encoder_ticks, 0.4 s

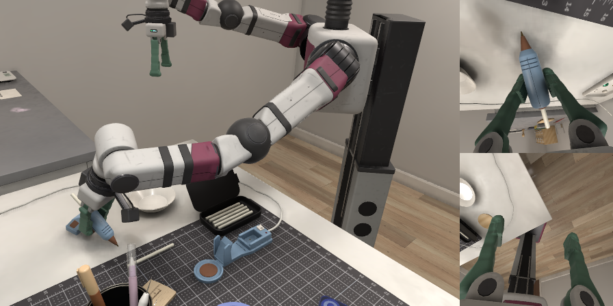R joints 103 0 20 -158 115 -152, 526 50 263, 0 0 -100, 0 -100 0, 100. L joints 42 54 36 -119 77 -50, 561 480 45, 40 -13 -91, 32 95 0, 22. Torso joints 737. Camera 235 1036 507, 8 -89 -45, -99 -10 3
3218,2045,2276,256,3360,320,100,2521,2666,2458,691,2921,1483,22,737

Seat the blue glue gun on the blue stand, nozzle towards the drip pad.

3217,2045,2279,256,3361,320,100,2530,2695,2504,698,2968,1517,7,737
